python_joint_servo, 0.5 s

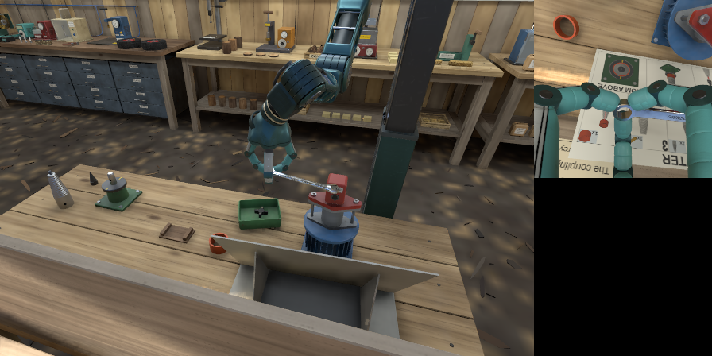R joints -87 47 61 -43 -111 -94, 177 515 300, 1 0 -100, -97 24 -1, 13, tips 0 -13 134, 13 7 134, -14 8 135. Torso joints 834. Base. Camera -20 1066 692, 29 -78 -56, -94 -34 -1
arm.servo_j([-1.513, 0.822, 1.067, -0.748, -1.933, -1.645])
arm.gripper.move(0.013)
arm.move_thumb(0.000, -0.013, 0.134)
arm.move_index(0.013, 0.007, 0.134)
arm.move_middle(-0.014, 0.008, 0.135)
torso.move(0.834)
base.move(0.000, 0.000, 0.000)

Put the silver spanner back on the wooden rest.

arm.servo_j([-1.508, 0.821, 1.071, -0.742, -1.932, -1.648])
arm.gripper.move(0.000)
arm.move_thumb(-0.001, -0.006, 0.131)
arm.move_index(-0.012, -0.001, 0.112)
arm.move_middle(0.015, 0.001, 0.110)
base.move(0.092, 0.000, 0.002)
